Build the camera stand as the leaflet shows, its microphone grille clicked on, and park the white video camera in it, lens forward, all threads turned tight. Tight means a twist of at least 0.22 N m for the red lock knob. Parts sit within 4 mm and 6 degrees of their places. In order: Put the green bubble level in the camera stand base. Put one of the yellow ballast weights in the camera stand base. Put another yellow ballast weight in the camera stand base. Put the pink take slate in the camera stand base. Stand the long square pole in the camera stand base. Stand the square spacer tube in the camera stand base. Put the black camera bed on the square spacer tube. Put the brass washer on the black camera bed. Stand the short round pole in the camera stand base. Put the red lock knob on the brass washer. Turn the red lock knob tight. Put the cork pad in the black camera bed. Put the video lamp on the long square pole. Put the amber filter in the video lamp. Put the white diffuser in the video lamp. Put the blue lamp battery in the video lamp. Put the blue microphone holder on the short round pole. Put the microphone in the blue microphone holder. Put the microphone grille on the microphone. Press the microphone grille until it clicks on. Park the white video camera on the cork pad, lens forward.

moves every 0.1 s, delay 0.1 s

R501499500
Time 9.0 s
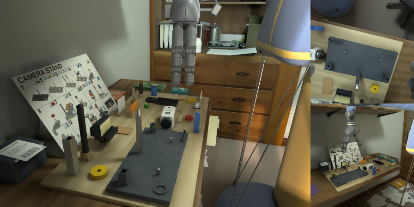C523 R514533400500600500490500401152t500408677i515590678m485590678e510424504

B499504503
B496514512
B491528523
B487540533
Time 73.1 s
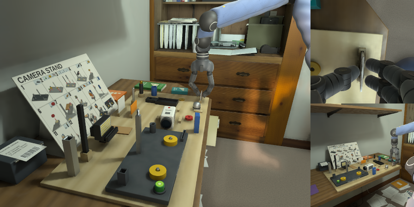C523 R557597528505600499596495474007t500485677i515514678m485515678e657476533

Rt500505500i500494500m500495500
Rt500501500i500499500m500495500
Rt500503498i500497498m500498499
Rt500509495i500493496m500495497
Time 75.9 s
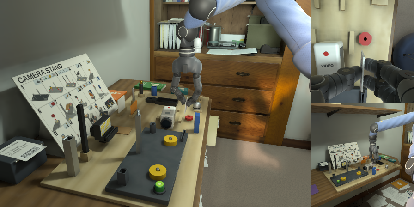C523 R527581458505600500596495473000t500490676i515510678m485510678e606470526

R490508452
R493510453e460505485
R497509462e470504488
R501507472e480505493
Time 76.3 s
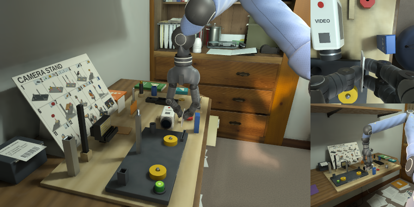C523 R522585437505600501596495473000t500490676i515510678m485510678e587471518

R502504485e489506498
R501501495e497505503
hold
R501498500499500500500
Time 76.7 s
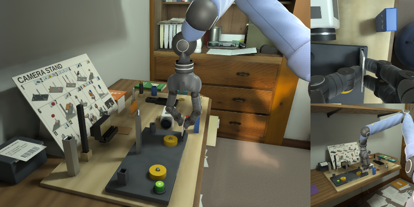C523 R522588430505600500596495473000t500490676i515510678m485510678e581471515

hold
R501501500499501499500
R502503501498502497500
R502503501499501498500
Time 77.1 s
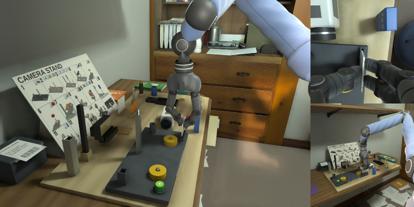C523 R522588430506600499596494472000t500490676i515510678m485510678e581473516

R501502500
R501502499
R502503500
R502504500
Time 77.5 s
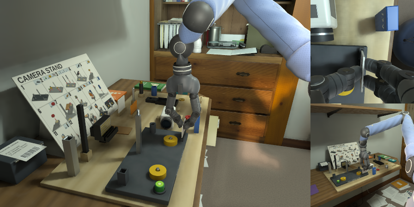C523 R522590430507600498596492472000t500490676i515510678m485510678e580474516

R501504500
R501504499
R501504499
R501503499
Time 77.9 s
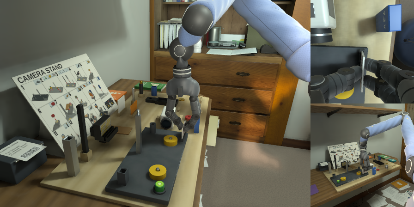C523 R522592430508600498596492472000t500490676i515510678m485510678e579475517

hold
R501498500
R501497500t500513494i500489496m500489495
hold
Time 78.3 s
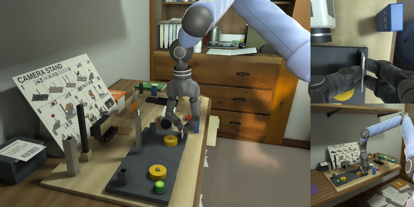C523 R522593430508600498596492472000t500490676i515510678m485510678e578476517

hold
hold
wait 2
R502498500
hold
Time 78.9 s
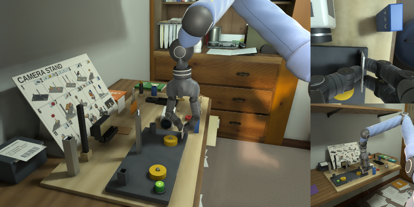C523 R522593430508600498596492472000t500490676i515510678m485510677e578476517

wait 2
Rt500507497i500495498m500495498
Rt500499500i500499500m500499500
Rt500499500i500501500m500501500
Rt500498500i500503500m500503500
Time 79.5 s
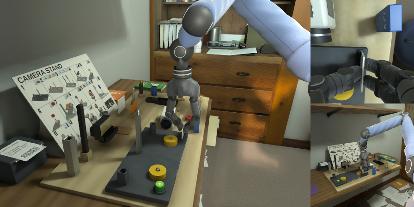C523 R522593430507600498596492472000t500489676i515510678m485510678e579476517

Rt500497500i500504500m500504500
R501496500t500492500i500509500m500508500
R501492500t500484500i500516500m500516500
R502489499t500483500i500517500m500517500
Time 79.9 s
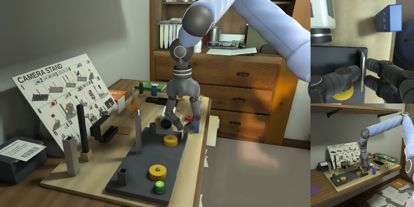C523 R522592430508600498596492472008t500484677i515515678m485515678e579475517

R502486499
R500483500500501500500
R493479501500504500500
R484475502500507500500
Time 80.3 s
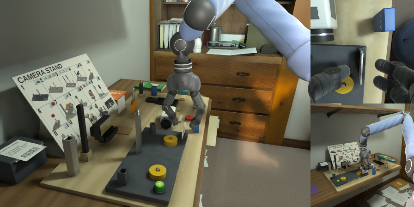C523 R522587430507600498595492471040t500468677i515531678m485531678e581473516

R471472502500510500500
R461472502501512501500
R454476501501513501500
R452482499500512501500
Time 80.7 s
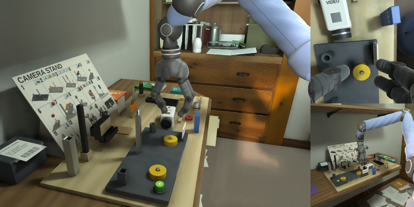C523 R510575431507600497590493458041t500467677i515531678m485531678e580467511

R450488497501511501500
R450491494501511502500
R450495490501512502500
R451499488500512502500
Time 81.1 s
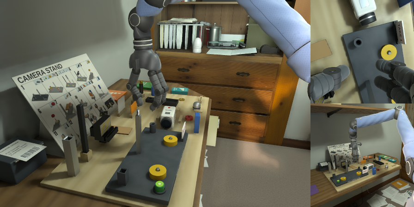C523 R487570429506600497581493442041t500467677i515531678m485531678e570463499

R451503483500513502500
R453507478501514502500
R458510473501515502500
R462512469500516502500
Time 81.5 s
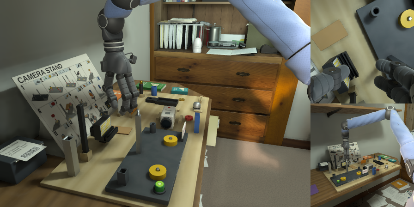C523 R465571422505600497568494427041t500467677i515531678m485531678e555463483

R470513471500515502500
R478512475500512502500
R483509482500507502500
R486507488
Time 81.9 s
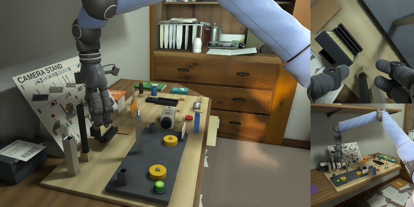C523 R451577410503600497551496414041t500467677i515531678m485531678e543466470

R487504491
R489501492
R491498494
R494498495
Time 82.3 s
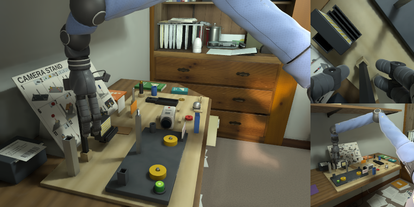C523 R444580405502600497549496413041t500467677i515531678m485531678e538468464

R496498497
R497499498
hold
hold
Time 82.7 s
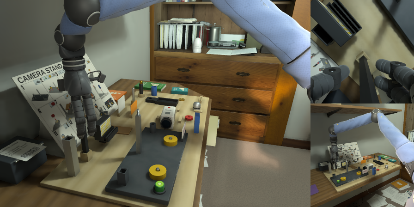C523 R442580403502600497550496413041t500467677i515531678m485531678e537468461

hold
hold
hold
Rt500505500i500494500m500496500
R501498500499500499500
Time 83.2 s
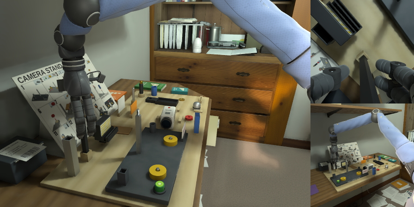C523 R442580403502600497550496413041t500467677i515531678m485531678e537468461

Rt500505500i500494500m500496500
R501499500500501500500t500505500i500494500m500496500
Rt500505500i500494500m500496500
Rt500505500i500494500m500496500
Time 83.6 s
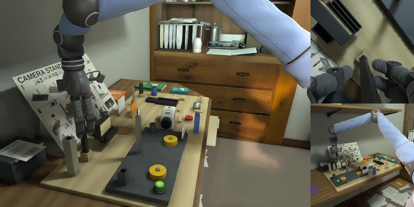C523 R441580404503600496549495413030t500473677i515525678m485527678e536469461

Rt500505500i500494500m500496500
Rt500505500i500494500m500496500
Rt500505500i500494499m500496500
Rt500505500i500494499m500496500
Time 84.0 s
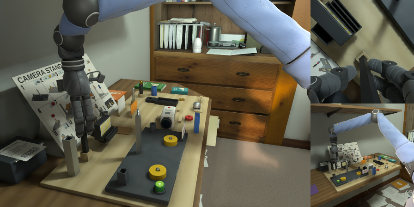C523 R442580403502600496549495413018t500480677i515517678m485522678e536469461

Rt500505500i500495500m500496500
Rt500505500i500496500m500496500
Rt500505500i500496500m500496500
Rt500499500i500500499m500496500
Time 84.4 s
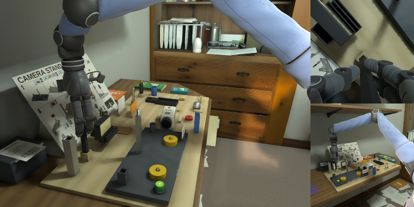C523 R442580403502600496549495413007t500485677i515512678m485518678e536469461

Rt500499500m500499501
Rt500506498i500496499m500498499
R501496500t500512496i500493498m500495498
R501493500i500492498
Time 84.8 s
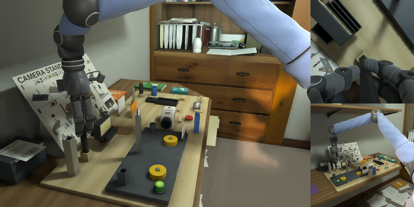C523 R442580403502600496549495413006t500485677i515512678m485516678e536469461

R502488499m500493497
R502484499
R501482499
R501483500t500509496i500493497m500492497
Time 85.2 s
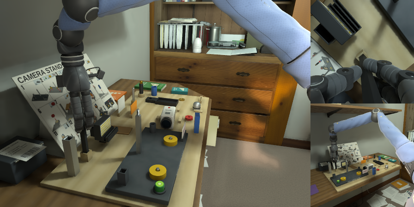C523 R442576403502600496549495413002t500488677i515510678m485516678e538467461

R501483500t500510496i500492497
R502483499t500511495i500491497m500490497
R505485496t500512494i500491496m500490496
R510487492i500491496
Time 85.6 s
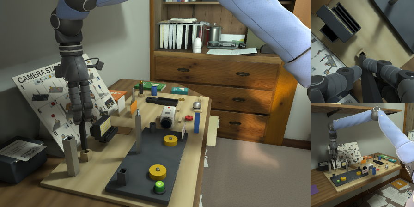C523 R442570403502600496549495413002t500488676i515510678m485516678e539464459

R519486484500501500500t500512495
R528484475
R533485470
R534488468
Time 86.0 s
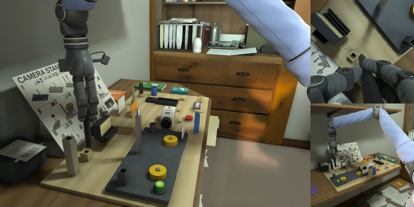C523 R449564397502600496548495412002t500488676i515509678m485516678e543460459

R534492468
R534495468500499499500
R534499468
R533502470
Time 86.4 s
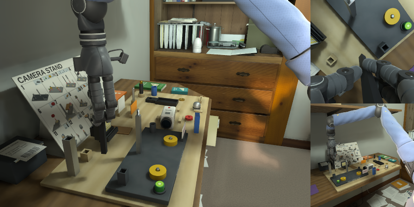C523 R463561383502600497549496413001t500488676i515509678m485516678e546457459

R526504478
R518504486
R509502493
R504500498
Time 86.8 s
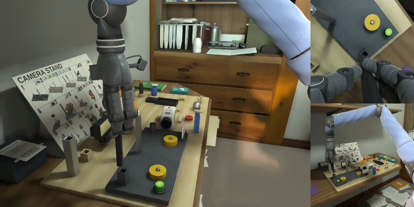C523 R475563373502600497549496413001t500488676i515509678m485516678e547456459

hold
hold
R502499500499502500500
R502500500499505500500
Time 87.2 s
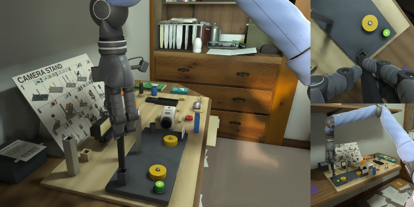C523 R475563373502600497549496413001t500488676i515509678m485516678e547456459

R501500500499506500500
R501500500499506500500
R502500500500506500500
R502500501500506500500
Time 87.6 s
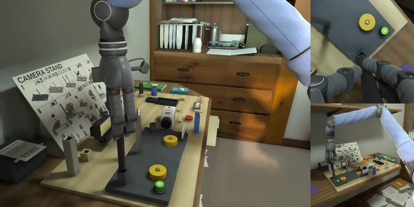C523 R475564373502600495542494409001t500488676i515509678m485516678e546458461

R502500500499505500500
R502500500499505500500i500492497m500489496
R502501500
R502501500
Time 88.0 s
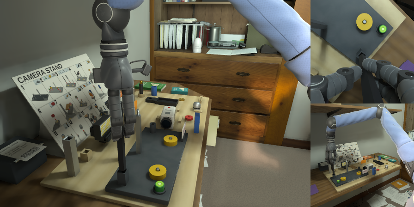C523 R476565373502600494534494406001t500488676i515509678m485516678e545460463

R502502499
R502502499
R501503500
R501505500
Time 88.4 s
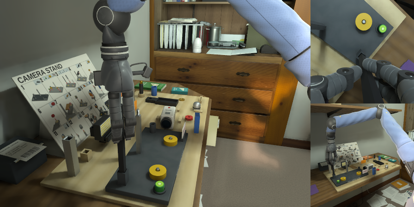C523 R476567373502600494533494406002t500488676i515510678m485516678e545460463

R501507500
R502509500
R502511500
R502511500
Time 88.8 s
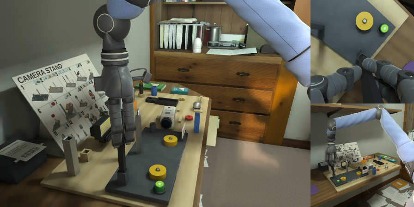C523 R476570373502600494533494406002t500488676i515510678m485516678e543462464

R501508500
R501505500
R501504499
R502504499
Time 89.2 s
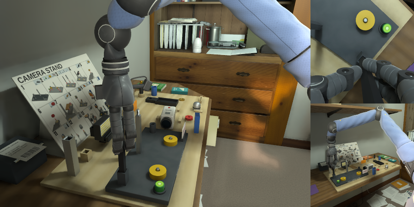C523 R476575373502600494533494406002t500488676i515510678m485516678e542464464

hold
R502499500
R501498500
hold
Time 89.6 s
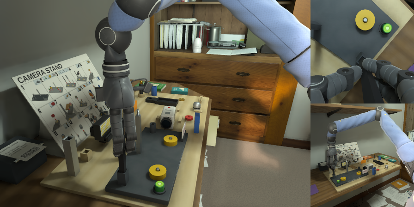C523 R476576373502600494533493406001t500488676i515509678m485516678e541464464

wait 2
Rt500506498i500496499m500494498
Rt500501500i500499500m500499500
Rt500499500i500501500m500501500
Rt500497500i500503500m500503500
Rt500496499i500504499m500504499
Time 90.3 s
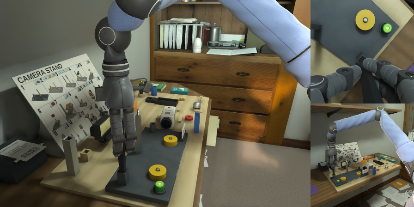C523 R476576373502600494533494406004t500487677i515510678m485517678e542464464

Rt500491500i500511500m500508500
Rt500484500i500518500m500515500
R503498500t500478500i500523500m500521500
R510497503m500515500
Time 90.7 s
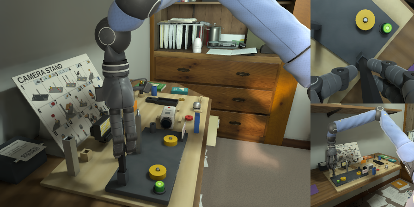C523 R476576373502600494533494406022t500478677i515520678m485525678e542464464

R517495505i500510500m500506500
R522494507
R523492508
R515489512500493500500e508501516
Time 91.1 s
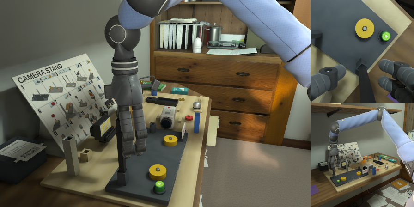C523 R482575375502600494533494406054t500461676i515537678m485538678e544464469

R506484517500486500500e509498512
R499483524501484500500e511495510
R494485528501484500500
R486491528501486500500
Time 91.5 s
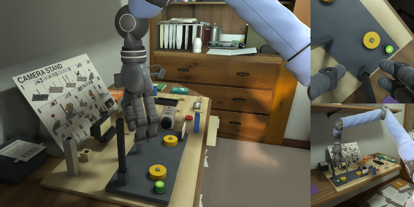C523 R485569383502600494548494413054t500461676i515537678m485538678e549462476

R479499526501490500500
R470509522502495500500
R463517519502499501500
R459523512502503501500
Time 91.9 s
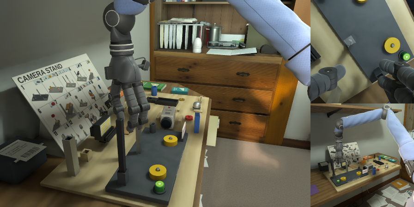C523 R475569394504600495561494421054t500461676i515537678m485538678e550462476

R458527506501506502500
R458528497501507502500
R461527490501508502500
R468522484501507502500
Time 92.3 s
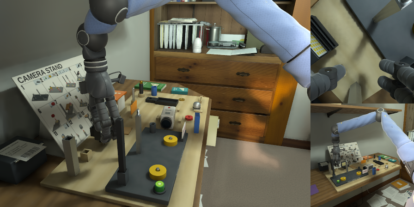C523 R457581397503600497556495417054t500461676i515537678m485538678e540467467

R476517483501505502500
R483510486500503501500
R486507488
R487503490
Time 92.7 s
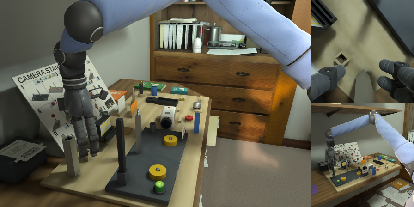C523 R445589391503600498550497413054t500461676i515537678m485538678e532472456

R488501492
R490499493
R493499495500500501500
R496498497
